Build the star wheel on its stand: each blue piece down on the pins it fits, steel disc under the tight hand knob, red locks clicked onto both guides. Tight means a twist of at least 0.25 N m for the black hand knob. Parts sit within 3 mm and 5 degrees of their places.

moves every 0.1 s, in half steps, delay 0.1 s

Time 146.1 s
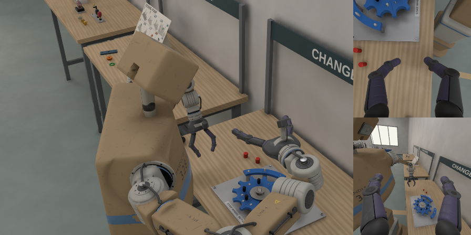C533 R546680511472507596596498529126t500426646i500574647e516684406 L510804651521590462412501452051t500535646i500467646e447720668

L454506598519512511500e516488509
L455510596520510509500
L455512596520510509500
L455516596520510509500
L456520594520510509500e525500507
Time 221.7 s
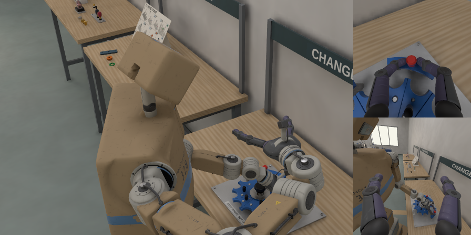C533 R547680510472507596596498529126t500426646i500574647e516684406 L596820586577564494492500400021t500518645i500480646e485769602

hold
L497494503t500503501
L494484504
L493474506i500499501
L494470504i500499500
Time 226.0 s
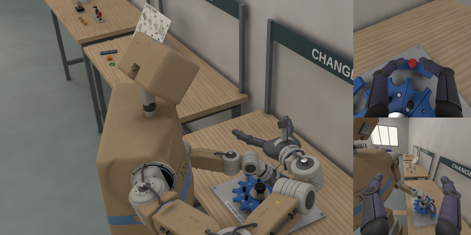C533 R546680510472507596596498529126t500426646i500574647e516684406 L595815587576564494492500400031t500524646i500476647e483769602

L499520502t500495500i500505500
L497522501t500490500
L497520503t500496500i500505500
L497514503t500498500i500506500
Lt500501500i500505500
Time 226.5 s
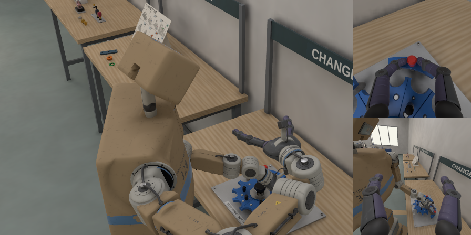C533 R546680510472507596596498529126t500426646i500574647e516684406 L596820587576564494492500400021t500518646i500481647e484769601

Lt500497499i500504499
Lt500490497i500511495
L497496501t500484494i500519491
L497494501t500483493i500522489
Lt500482492i500524488
L497492501t500481491i500526487
hold
Lt500481491
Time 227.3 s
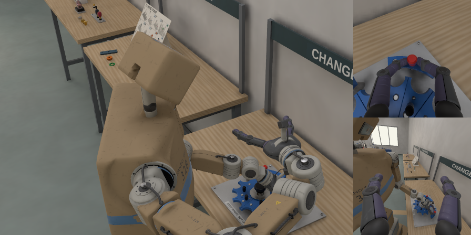C533 R547680510472507596596498529126t500426646i500574647e516684406 L596820587576565494492500400014t500516646i500485646e484769601

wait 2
L497494503t500490496i500514494
L497496503t500500499i500501500
Lt500502500i500498500
L497494501t500504500i500496500
L497492501t500506500i500493500
L497488501t500507500i500492500
L497474503t500504500i500495500e500500509
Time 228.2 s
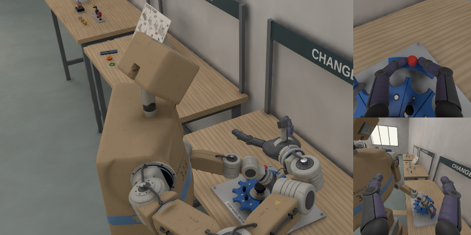C533 R546680510472507596596498529126t500426646i500574647e516684406 L596819587576564494492500400026t500522646i500479646e484769601

L495456506t500501500
L490434517
L485416528t500506500i500493500
L478412545t500514500i500486500
L474422554
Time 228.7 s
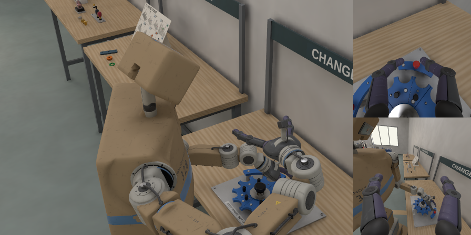C533 R546680510472507596596498529126t500426646i500574647e516684406 L593804591576564494492500400039t500528646i500473646e481770604

L474440554
L476458548
L483476534e495500511
L488486521
L495494511
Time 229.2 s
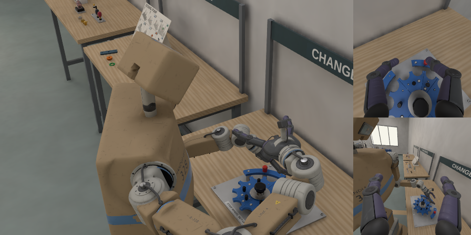C533 R546680511472507596596498529126t500426646i500574647e516684406 L588793602576564494492500400060t500539646i500462646e477770607

L496496505500500500500
L497498501
hold
hold
hold
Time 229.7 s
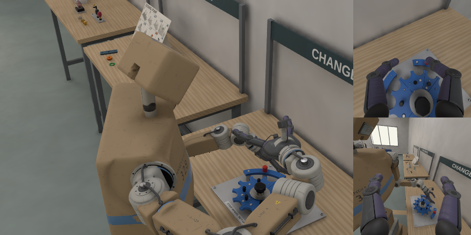C533 R546680510472507596596498529126t500426646i500574647e516684406 L588792603576564494492500400060t500539646i500462646e477770608

hold
hold
hold
hold
hold
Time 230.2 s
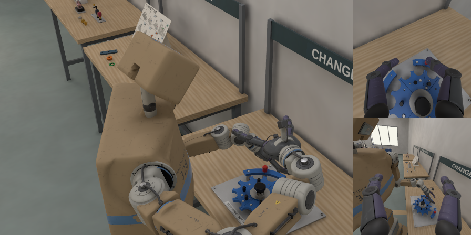C533 R546680511472507596596498529126t500426646i500574647e516684406 L588792603576564494492500400060t500539646i500462646e477770608

done
